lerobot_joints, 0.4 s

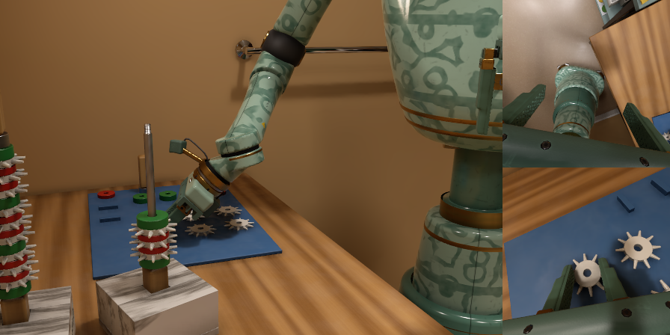R joints -31 30 2 92 140 64 82, 198 -556 25, 25 -66 -71, -94 -35 0, 35. L joints 94 12 -109 106 111 -86 119, 349 4 282, 0 0 -100, -1 -100 0, 110. Torso joints 499. Base. Camera 977 -145 393, -92 -28 -28, -29 96 1
{"right_j1.pos": -31.0, "right_j2.pos": 30.2, "right_j3.pos": 2.0, "right_j4.pos": 92.0, "right_j5.pos": 139.6, "right_j6.pos": 64.4, "right_j7.pos": 81.6, "right_grip.pos": 32, "left_j1.pos": 93.5, "left_j2.pos": 11.9, "left_j3.pos": -108.5, "left_j4.pos": 106.3, "left_j5.pos": 111.4, "left_j6.pos": -85.7, "left_j7.pos": 119.1, "left_grip.pos": 100, "t1.pos": 498.9, "forward.pos": 0.0, "left.pos": 0.0, "turn_left.pos": 0.0}

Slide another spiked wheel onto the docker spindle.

{"right_j1.pos": -31.7, "right_j2.pos": 30.8, "right_j3.pos": 2.4, "right_j4.pos": 94.2, "right_j5.pos": 139.9, "right_j6.pos": 66.2, "right_j7.pos": 80.2, "right_grip.pos": 0, "left_j1.pos": 93.5, "left_j2.pos": 11.9, "left_j3.pos": -108.5, "left_j4.pos": 106.4, "left_j5.pos": 111.4, "left_j6.pos": -85.7, "left_j7.pos": 119.1, "left_grip.pos": 100, "t1.pos": 498.8, "forward.pos": -0.1, "left.pos": 0.0, "turn_left.pos": 0.0}
